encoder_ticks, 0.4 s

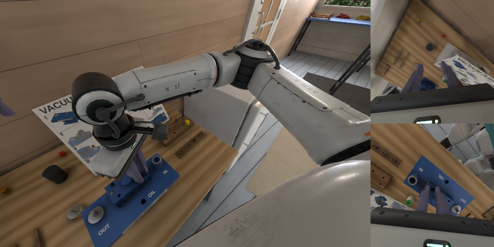R joints 94 12 -88 108 -86 92 -134, 344 12 936, 0 0 -100, -77 64 0, 17. L joints 116 38 -99 70 -73 103 -83, 540 282 1088, 0 0 -100, 91 -41 0, 54. Torso joints 341. Base. Camera 143 -34 1311, 63 -29 -72, -42 -91 0
3113,2190,1047,3280,1073,3090,520,17,3363,2484,917,2840,1213,3221,1105,54,341,0,0,2048

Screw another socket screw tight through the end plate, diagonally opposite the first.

3113,2190,1047,3280,1073,3090,532,0,3363,2484,917,2840,1213,3221,1105,54,341,0,0,2048
